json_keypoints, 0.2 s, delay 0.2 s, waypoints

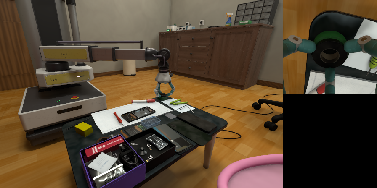R 589 490 290, 1 1 -100, 95 -30 1, 49, tips 0 -32 133, 28 16 133, -28 16 134. Camera 1163 -73 599, -77 54 -35, 58 82 0
{"arm": {"points": [588.6, 489.5, 410.1, 556.6, 500.5, 289.9, 622.2, 479.9, 290.3], "thumb": [0.0, -32.2, 133.4], "index": [28.2, 15.7, 133.4], "middle": [-28.3, 16.4, 133.6]}}

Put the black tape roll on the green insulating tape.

{"arm": {"points": [588.2, 489.2, 409.9, 554.8, 501.2, 289.6, 624.0, 479.5, 290.2], "thumb": [0.0, -33.6, 135.4], "index": [29.9, 16.5, 135.7], "middle": [-29.5, 17.5, 135.9]}}
